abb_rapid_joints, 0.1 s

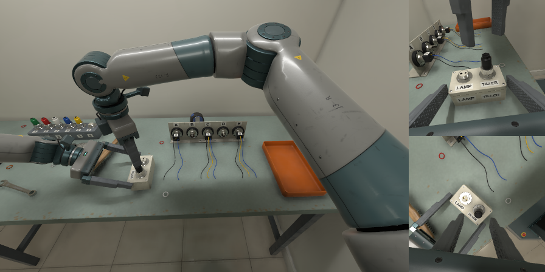R joints 107 -6 -94 91 -76 82 152, 489 189 946, 5 4 -100, -83 -56 -7, 56. L joints -61 124 24 109 11 41 -126, 517 222 849, 1 -88 -47, -100 -1 0, 128. Torso joints 591. Base. Head -5 41. Camera 139 -3 1324, 75 -7 -66, -9 -100 0
T_ROB_R: MoveAbsJ [107.5,-5.9,-93.8,91.3,-76.1,81.9,151.9], vmax, fine, tool0;
T_ROB_R: g_MoveTo 55.8;
T_ROB_L: MoveAbsJ [-60.5,124.4,23.5,108.7,11.0,41.2,-126.2], vmax, fine, tool0;
T_ROB_L: g_MoveTo 128.0;
Set_torso [590.9];
Set_base [0.0,0.0,0.0];
Set_head [-4.9,41.3];

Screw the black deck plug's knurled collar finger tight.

T_ROB_R: MoveAbsJ [110.9,-0.3,-90.9,102.6,-81.7,77.0,153.8], vmax, fine, tool0;
T_ROB_L: MoveAbsJ [-52.8,122.8,19.3,108.1,8.6,46.0,-121.9], vmax, fine, tool0;
Set_base [0.1,0.0,0.0];
